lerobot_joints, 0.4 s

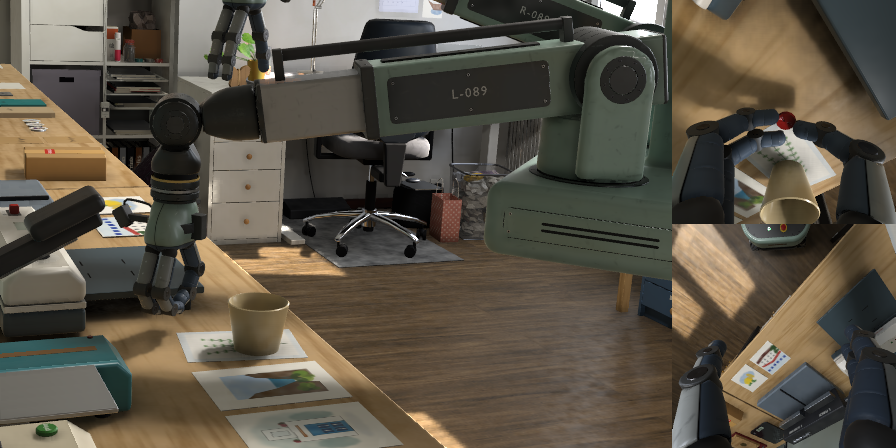R joints -20 108 205 0 -108 -70, 612 31 306, 0 0 -100, 0 100 0, 126, tips 0 -75 146, 12 74 147, -12 74 147. L joints 27 81 104 0 -81 63, 513 402 31, 0 0 -100, 0 -100 0, 10, tips 0 18 130, 12 -13 132, -12 -5 129. Torso joints 701. Camera -162 1583 486, 35 -91 -24, -92 -38 6
{"right_j1.pos": -19.7, "right_j2.pos": 107.6, "right_j3.pos": 205.5, "right_j4.pos": 0.0, "right_j5.pos": -107.6, "right_j6.pos": -70.3, "right_grip.pos": 100, "right_thumb_x.pos": 0.0, "right_thumb_y.pos": -74.9, "right_thumb_z.pos": 145.6, "right_index_x.pos": 11.5, "right_index_y.pos": 73.6, "right_index_z.pos": 146.7, "right_middle_x.pos": -11.5, "right_middle_y.pos": 73.6, "right_middle_z.pos": 146.7, "left_j1.pos": 26.7, "left_j2.pos": 80.7, "left_j3.pos": 104.2, "left_j4.pos": 0.1, "left_j5.pos": -80.6, "left_j6.pos": 63.3, "left_grip.pos": 8, "left_thumb_x.pos": 0.0, "left_thumb_y.pos": 17.7, "left_thumb_z.pos": 130.0, "left_index_x.pos": 11.5, "left_index_y.pos": -13.1, "left_index_z.pos": 131.8, "left_middle_x.pos": -11.5, "left_middle_y.pos": -5.4, "left_middle_z.pos": 129.3, "t1.pos": 701.5}

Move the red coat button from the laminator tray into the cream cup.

{"right_j1.pos": -19.7, "right_j2.pos": 107.6, "right_j3.pos": 205.4, "right_j4.pos": 0.0, "right_j5.pos": -107.6, "right_j6.pos": -70.3, "right_grip.pos": 100, "right_thumb_x.pos": 0.0, "right_thumb_y.pos": -74.9, "right_thumb_z.pos": 145.6, "right_index_x.pos": 11.5, "right_index_y.pos": 73.6, "right_index_z.pos": 146.8, "right_middle_x.pos": -11.5, "right_middle_y.pos": 73.6, "right_middle_z.pos": 146.8, "left_j1.pos": 26.7, "left_j2.pos": 81.7, "left_j3.pos": 103.3, "left_j4.pos": 0.1, "left_j5.pos": -81.8, "left_j6.pos": 63.3, "left_grip.pos": 0, "left_thumb_x.pos": 0.0, "left_thumb_y.pos": 14.0, "left_thumb_z.pos": 128.3, "left_index_x.pos": 11.5, "left_index_y.pos": -7.4, "left_index_z.pos": 128.9, "left_middle_x.pos": -11.5, "left_middle_y.pos": -5.1, "left_middle_z.pos": 129.1, "t1.pos": 701.5}
